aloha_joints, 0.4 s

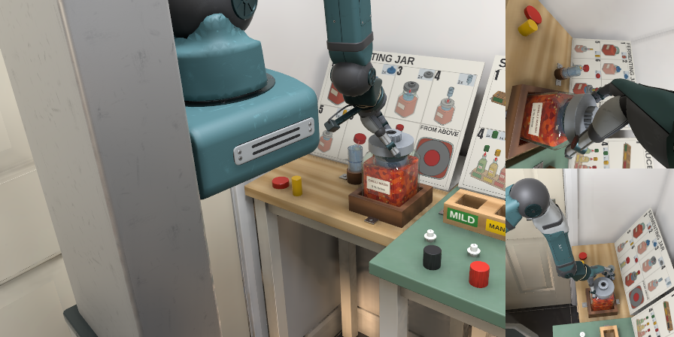R joints -19 59 114 -40 -44, 570 166 159, 41 -30 -86, 60 80 1, 96, tips 15 -12 123, 21 104 125, 4 106 125. Torso joints 827. Base. Camera -281 -546 635, 52 74 -43, 79 -61 -10
[-0.338, 1.031, 1.992, -0.699, -0.767, 1.00, 0.015, -0.012, 0.123, 0.021, 0.104, 0.125, 0.004, 0.106, 0.125, 0.827, 0.000, 0.000, 0.000]

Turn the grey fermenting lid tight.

[-0.338, 1.031, 1.990, -0.697, -0.765, 0.96, 0.015, -0.003, 0.124, 0.021, 0.106, 0.124, 0.004, 0.101, 0.125, 0.827, 0.000, 0.000, 0.000]
